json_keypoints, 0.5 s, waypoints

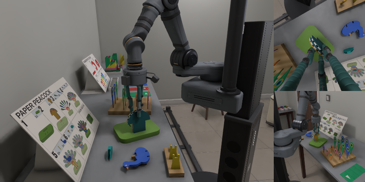R 254 376 116, 0 0 -100, -88 47 1, 31. Base. Camera -268 940 476, 64 -70 -32, -75 -66 -4
{"arm": {"points": [254.6, 376.0, 236.2, 276.6, 364.5, 116.1, 231.4, 388.3, 116.4]}, "base": [0.0, 0.0, 0.000]}

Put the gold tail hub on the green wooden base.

{"arm": {"points": [269.0, 388.4, 236.3, 277.4, 367.9, 116.2, 260.8, 410.2, 116.4]}, "base": [0.1, -0.1, 0.000]}
